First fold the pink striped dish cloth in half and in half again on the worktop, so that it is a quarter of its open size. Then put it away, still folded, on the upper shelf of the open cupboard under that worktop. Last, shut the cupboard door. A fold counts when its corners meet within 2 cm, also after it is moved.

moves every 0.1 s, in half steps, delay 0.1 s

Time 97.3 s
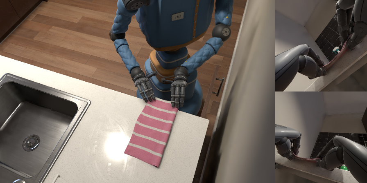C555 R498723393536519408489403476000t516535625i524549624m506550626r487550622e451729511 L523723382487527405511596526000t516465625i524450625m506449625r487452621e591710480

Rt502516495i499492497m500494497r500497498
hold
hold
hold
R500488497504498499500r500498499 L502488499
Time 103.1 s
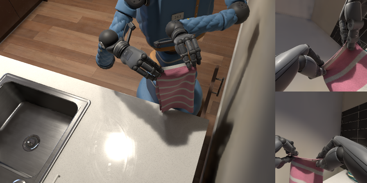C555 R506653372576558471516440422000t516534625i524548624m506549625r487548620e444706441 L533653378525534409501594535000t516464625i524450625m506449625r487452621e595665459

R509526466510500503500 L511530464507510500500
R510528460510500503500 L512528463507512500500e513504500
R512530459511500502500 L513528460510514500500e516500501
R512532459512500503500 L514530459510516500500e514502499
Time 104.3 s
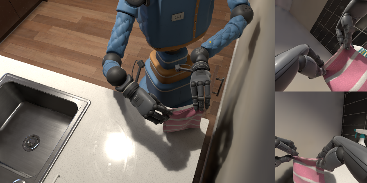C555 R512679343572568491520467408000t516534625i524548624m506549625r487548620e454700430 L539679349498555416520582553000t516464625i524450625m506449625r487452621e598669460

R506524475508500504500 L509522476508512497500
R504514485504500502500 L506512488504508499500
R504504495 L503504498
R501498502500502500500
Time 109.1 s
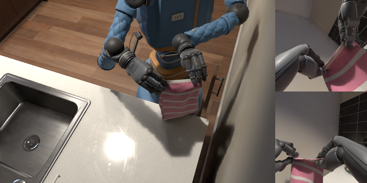C555 R509657362573562471511448416000t516535624i524548624m506549625r487548620e446703436 L536658366522532408501594533000t516464625i524450625m506449625r487452621e595666460

R513518488511516502500 L516520471493504500500
R511526482510512500500 L511526472499510498500
R506532475508508501500 L509530468506518498500
R503538470506506501500 L508534467513524498500
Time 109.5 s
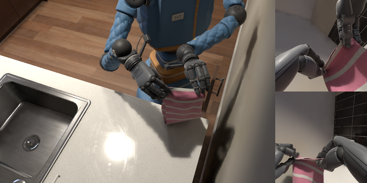C555 R512664357569565469502455410000t516535624i524548624m506549625r487548620e449704435 L538665357515530406504595530000t516464625i524450625m506449625r487452621e594669460

R499540468506506501500 L506536468518526497500
R500540470506506501500e518512501 L504536469519526496500
R500538470506504501500 L503534470519526496500
R501536472506504501500 L506532471518528494500
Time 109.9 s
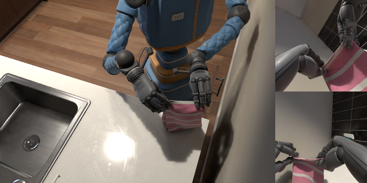C555 R511672350568566469499459409000t516535624i524548624m506549625r487548620e451706436 L538673350500541409513591540000t516464625i524450625m506449625r487452621e597669460

R500534473504506499500 L505530474518528494500
R501530474504506499500 L505526476515526494500
R501524482504504499500 L501520482514520495500
R502514489503502500500 L502514489509514496500
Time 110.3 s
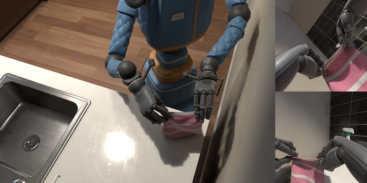C555 R511680344567567470495463407000t516535624i524548624m506549625r487548620e454707436 L539681344485552416526584548000t516464625i524450625m506449625r487452621e597668460

R499506496 L502506499505508496500
R500500500 L504502505502504499500
hold
hold
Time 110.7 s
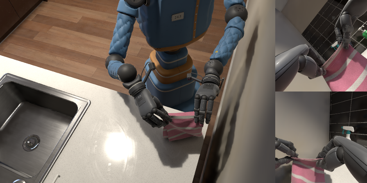C555 R511682342567568470495464407000t516535624i524548624m506549625r487548620e455707436 L539683342481555419530582549000t516464625i524450625m506449625r487452621e594668460

L502494506
hold
R502500503 L502498506
R502508503 L503506508500498500500
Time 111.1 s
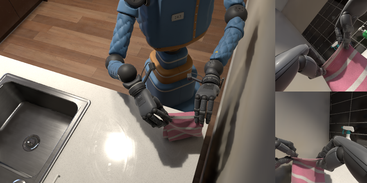C555 R511682342567568470495464407000t516535624i524548624m506549625r487548620e455707436 L539683342481555419530582549000t516464625i524450625m506449625r487452621e594668460

R503522500 L505520506e491508502
R504536499497500500500 L505534506500496500500e485516504
R507546502496500501500 L507542510502492499500e486524505
R506548508494498499500 L506546515502490499500
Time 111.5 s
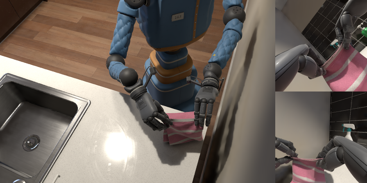C555 R512689342567567469495463407000t516535624i524548624m506549625r487548620e455710438 L539689342484556419529582550000t516464625i524450625m506449625r487452621e592670460

R505548516493498500500 L505544524502486499500
R504548529493498500500 L502544533503482500500
R503542538490496500500 L500542540504480499500
R502540543488496501500 L500540543505478496500
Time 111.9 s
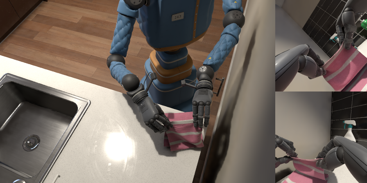C555 R513701347568566466497457410000t516535624i524548624m506549625r487548620e453718448 L540701348495558418522580555000t516464625i524450625m506449625r487452621e595678462

R501538544488496501500 L498538544505474496500e494538512
R501538544487496500500 L498536544504472499500e484538512
R501534542487496500500 L498532541504474499500e478528511
R502528539489496498500 L498526537504476499500
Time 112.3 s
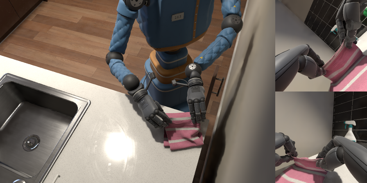C555 R513709355568563463499450414000t516535624i524548624m506549625r487548620e451723457 L540709356509560421513578561000t516464625i524450625m506449625r487452621e594684464

R503522530492496499500 L500522530504480499500
R501516522493498500500 L501516522504486499500
R501506512 L501506512502492499500
R502500506 L500500507
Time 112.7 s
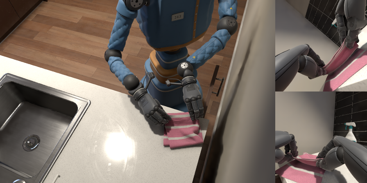C555 R513714360569560460501444417000t516535624i524548624m506549625r487548620e448725465 L540714361520563425505576564000t515464625i524450625m506449625r487452621e590688466

hold
hold
R500488497 L502488496496504501500
R500476490498500501500 L503476488491508502500
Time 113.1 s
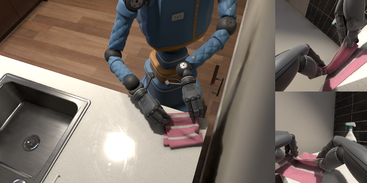C555 R513714360569560460501444417000t516535624i524548624m506549625r487548620e448725465 L540714361520562424505577564000t515464625i524450625m506449625r487452621e590688466

R500460477497502500500 L504462479485516504500
R502448469496504501500 L506450471481522504500
R502436466496506501500 L505440466478524504500
R500430470496506501500 L504432469478522504500
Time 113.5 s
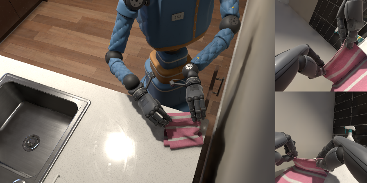C555 R513705354568560457500442418000t516535624i524548624m506549625r487548620e450723459 L540705355509553416511584554000t515464625i524450625m506449625r487452621e593686465

R499422476 L502424476481518504500
R498418481497502500500 L501420484486514505500e508462487
R498416491499500498500 L499418496490506503500e509462488
R498418501503496500500 L499418506494496502500e508468491
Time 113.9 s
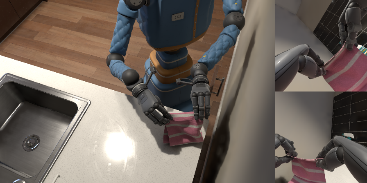C555 R513687348567558455497441419000t516535624i524548624m506549625r487548620e453717447 L540687349497542409514590541000t515464625i524450625m506449625r487452621e596677462

R497420510506492501500 L496422518497488502500e502472493
R496426515507490500500 L495428526500482500500e498472494
R494434519507490500500 L494438529502480499500
R496444518507490500500 L492448529502480499500
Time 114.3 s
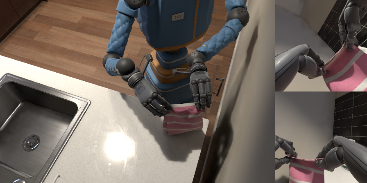C555 R512673350570560462502445417000t516535624i524548624m506549625r487548620e451710441 L539673353505541409509591541000t515464625i524450625m506449625r487452621e597673461

R496454515506492501500 L492456529503484500500
R495462514506492501500 L490462527503486500500
R495464514503492500500 L494466525502488499500e485474496
R496468511503494500500 L492470523502488499500e485462496
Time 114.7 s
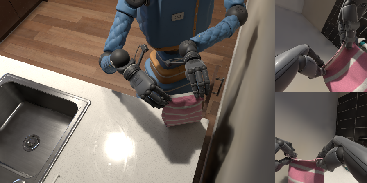C555 R511664353572562469508448415000t516535624i524548624m506549625r487548620e448704436 L537665358516543411504590544000t515464625i524450625m506449625r487452621e594669460

R497476510503496500500 L494474519500492500500
R499482508503498500500 L498482514500494500500
L500490507
L501494504
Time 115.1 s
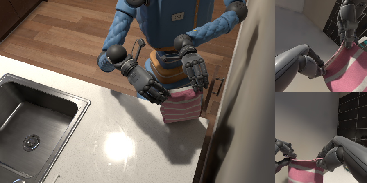C555 R510660354572563472510450414000t516535624i524548624m506549625r487548620e446700434 L536661361521544413502589545000t515464625i524450625m506449625r487452621e592664459

hold
hold
hold
hold
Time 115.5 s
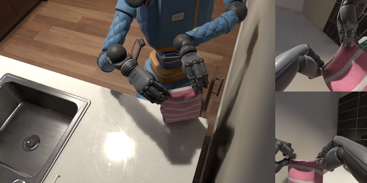C555 R510660354572563472510450414000t516535624i524548624m506549625r487548620e446700434 L536661361521543413502589545000t515464625i524450625m506449625r487452621e592664459

hold
R502494499500496500500 L501498502500502500500
R501494492500494500500 L502496499500504500500
R502492486500492500500 L504496495500506500500
R502492483500490500500 L502496493500508500500
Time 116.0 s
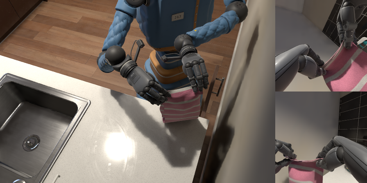C555 R510659353573563474513450414000t516535624i524548624m506549625r487548620e447699433 L536661360520544412503589545000t515464625i524450625m506449625r487452621e593664459

R502490486500492500500 L502498496500508500500
R501492492498494501500 L502496499498506501500
R500494497 L501496502
R501496502
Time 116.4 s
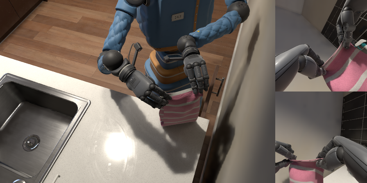C555 R510658350574563478518450415000t516535624i524548624m506549625r487548620e448696430 L536661358515543411505589544000t515464625i524450625m506449625r487452621e594664459

hold
hold
hold
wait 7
R503504498502500499500 L503502498502504499500
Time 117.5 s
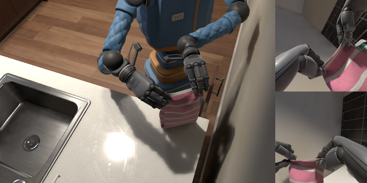C555 R510658350574563478518450415000t516535624i524548624m506549625r487548620e448696430 L536661358515543411505589544000t515464625i524450625m506449625r487452621e594664459

R506512491504502499500 L507510490504508499500
R511522482508504501500 L514522479507512500500
R512530473512504503500 L517528472509516498500
R514536469512504503500 L518532467510520497500
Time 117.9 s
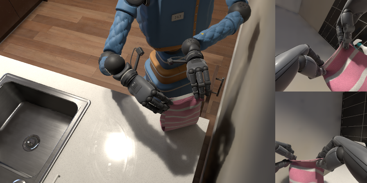C555 R512663346574564480516454413000t516535624i524548624m506549625r487548620e450696430 L538665355510547412509588548000t515464625i524450625m506449625r487452621e596664459

R515540466514506502500 L518534464510522497500
R515542466515504504500 L518534464510522497500
R515542466515500504500 L518532467509522498500
R513544468515498504500 L516528471508522497500
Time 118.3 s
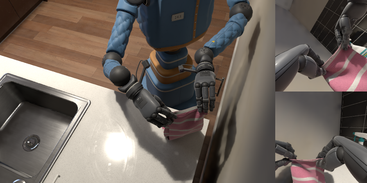C555 R515674337572568487515466407000t516535624i524548624m506549625r487548620e456694426 L541674345495554416520583552000t515464625i524450625m506449625r487452621e598666459

R513546470514498502500 L514528475508522497500
R512546476511498502500 L511532482506518498500
R510546483510498503500 L508540491506514498500
R507548492 L507548502
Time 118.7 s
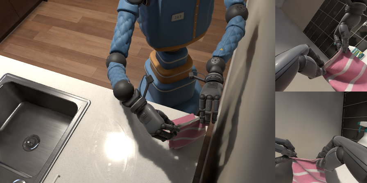C555 R517683332571570495517475405000t516535624i524548624m506549625r487548620e459693424 L543681340486558420528580553000t515464625i524450625m506449625r487452621e594667460

R506548501 L504554509503504498500
R501550512497504500500 L505554514503500498500e485526506
R497546522493506500500 L502550516e491518504
R492544533487508500500 L499546518500494500500e496520505
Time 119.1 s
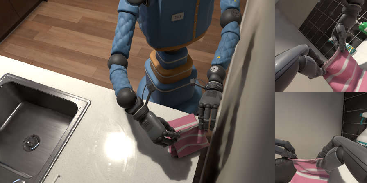C555 R518695332571570494516475405000t516535624i524548624m506549625r487548620e460697426 L543694340485561422531578554000t515464625i524450625m506449625r487452621e589673461

R490540543483510498500 L495546524502490499500e501524504
R489538548482512496500 L494540532502486499500
R490536550480510497500 L492536539503482500500
R490536550479510498500 L490534543504480499500
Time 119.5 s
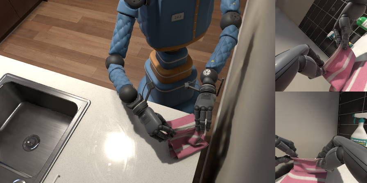C555 R515704340571568479508463407000t516535624i524548624m506549625r487548620e454710438 L542704345492561421527577558000t515464625i524450625m506449625r487452621e591679462

R490534547479510498500 L490532543505478496500
R492530543479508498500 L492528539505478496500
R494524539482508499500 L492522533504480499500
R497518530487506500500 L495516526503486500500
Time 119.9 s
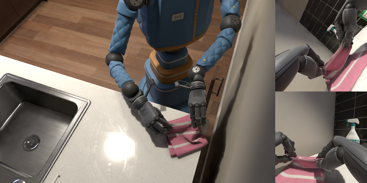C555 R513712349569562464502449414000t516535624i524548624m506549625r487548620e451720453 L540712353506564423518575564000t515464625i524450625m506449625r487452621e593685464

R497510520490504500500 L498508517502490499500
R500502510 L502502509
L501498504
R502496503
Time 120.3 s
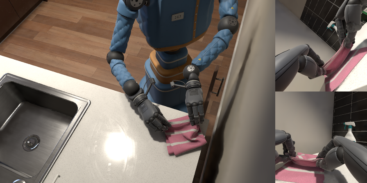C555 R512714352568560458499444417000t516535624i524548624m506549625r487548620e451724460 L540714355511565425514574566000t515464625i524450625m506449625r487452621e591687465

hold
hold
R504490495503498500500 L502488499498502501500
R504480485507496500500 L504480492498506501500
R506466471513492500500 L508468484498510501500
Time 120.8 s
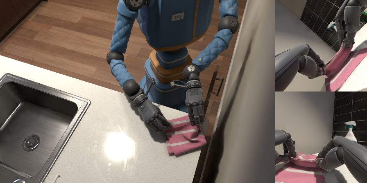C555 R513713351569561460500445416000t516535624i524548624m506549625r487548620e452724459 L540713355509565424515574565000t515464625i524450625m506449625r487452621e591687465

R510456460517490502500 L509458476496512501500
R512446453520488503500 L510452473496514501500
R511442452521488502500 L510446473496516501500e500462487
R512436459521488502500 L510442477494512502500
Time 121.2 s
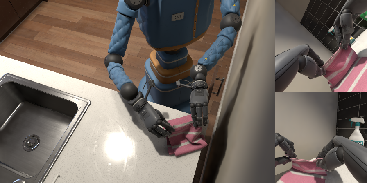C555 R515703341571566477509459409000t516535624i524548624m506549625r487548620e452711441 L541703348500562422521576561000t515464625i524450625m506449625r487452621e593680462

R512432466520488503500 L511438482492508503500
R514426472517488502500 L510436487491506504500
R516424478515488504500 L511434492491504504500
R515430484512488503500 L509438496492500503500
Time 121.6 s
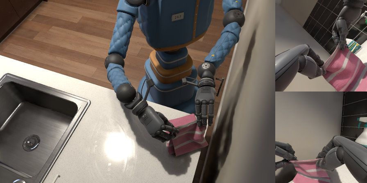C555 R517690335572569491517470406000t516535624i524548624m506549625r487548620e456700430 L543692344495558419522580556000t515464625i524450625m506449625r487452621e594675461

R510436487508490501500 L509444498494498502500
R508442491506492501500 L507452500496496501500
R508448494504492502500 L506458501498494501500
R508454494502494503500 L502464503e495476496
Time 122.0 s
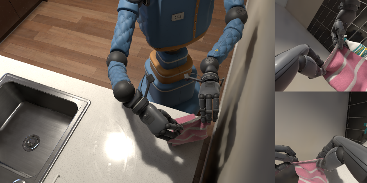C555 R520676332571571502525477406000t516535624i524548624m506549625r487548620e462685419 L544680342497556417520582554000t515464625i524450625m506449625r487452621e594670460

R507458492501494502500 L504468505500496500500e495476496
R508470491500494500500 L507476502
R510480493502494499500 L505486504
R506490495500496500500 L504494505
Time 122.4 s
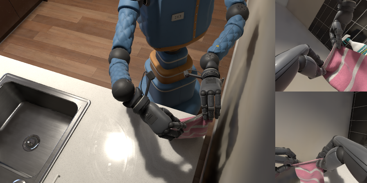C555 R521670329570571506530479407000t516535624i524548624m506549625r487548620e467677416 L545675341498556417519582554000t515464625i524450625m506449625r487452621e595666460

R505492496500498500500 L504494505
hold
hold
R501496504498500501500
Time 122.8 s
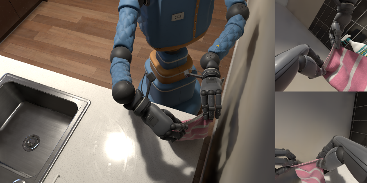C555 R522670328570571507531479407000t516535624i524548624m506549625r487548620e468676415 L545675341498556417519582554000t515464625i524450625m506449625r487452621e595666460

hold
hold
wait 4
R499506506 L502502506500502500500
R496518505498502501500 L502510506500506500500
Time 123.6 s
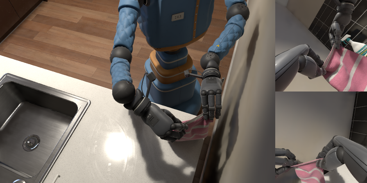C555 R522670328570571507531479407000t516535624i524548624m506549625r487548620e468676415 L545675341498556417519582554000t515464625i524450625m506449625r487452621e595666460

R495534506496504505500 L501520504502512499500
R495548506495506506500 L500528500503516498500
R493558508495506506500 L500536500503516498500
R493560508494504505500 L498542504504516499500
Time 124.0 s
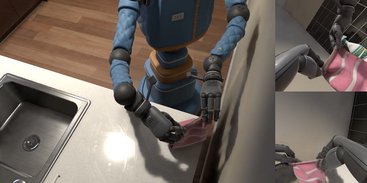C555 R521677329568573503529478407000t516535624i524548624m506549625r487548620e465682417 L545680341492557418524581554000t515464625i524450625m506449625r487452621e596668460

R496560511492502506500 L499550508506512498500
R497560512488502507500 L501554512505508496500
R494556519482504509500 L499552516e489524506
R492552529477504510500 L497548520502498499500e495522506
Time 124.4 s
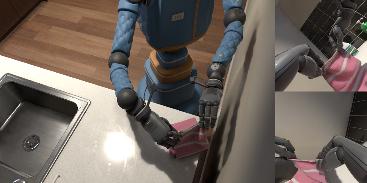C555 R519693330564577495528471408000t516535624i524548624m506549625r487548620e461695424 L544693341486560422531578555000t515464625i524450625m506449625r487452621e593675461

R488544537473506510500 L495540524500494500500e502526506
R487540542470506510500 L493540528501490502500
R489536546473506510500 L496536531503488500500
R491532544474506509500 L494532532503486498500
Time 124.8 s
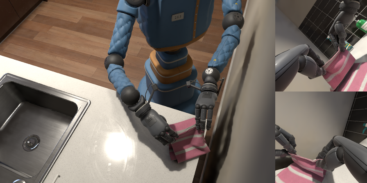C555 R517703336558579479527457414000t515535624i524548624m506549625r487548620e454704433 L542702345489561421528578556000t515464625i524450625m506449625r487452621e594680462

R492530543476506508500 L496528531503486498500
R493528540480506507500 L494526529503486498500
R496520531486504505500 L498518524502490499500
R496510521490502503500 L499510516502494499500
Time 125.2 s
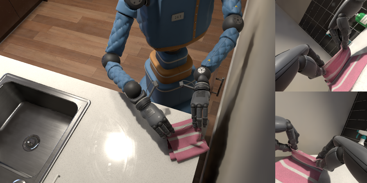C555 R515710344552577462526444421000t515535624i524548624m506548625r487548620e449713445 L541710351498563422523576561000t515464625i524450625m506449625r487452621e595685464

R498502511 L502504509
R499500506
hold
hold
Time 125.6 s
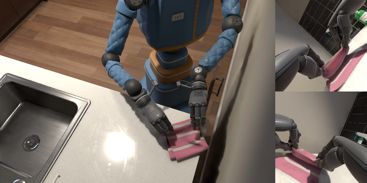C555 R514712347550576458526441424000t515535624i524548624m506548625r487548620e447716449 L540712352500563423522575562000t515464625i524450625m506449625r487452621e595686465

hold
R502486493 L505486496
R504476485 L506476491
R507462472503498500500 L510462483
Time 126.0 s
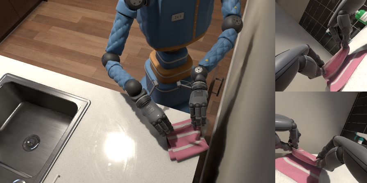C555 R514710345550576458526441424000t515535624i524548624m506548625r487548620e448715447 L541710351500563423522575562000t515464625i524450625m506449625r487452621e595685464

R511450464503496500500 L512450476501500502500
R510434463503496500500 L509434476503500500500
R508426467504496502500 L509424478502502499500
R505414476504498499500 L509416486e499444486
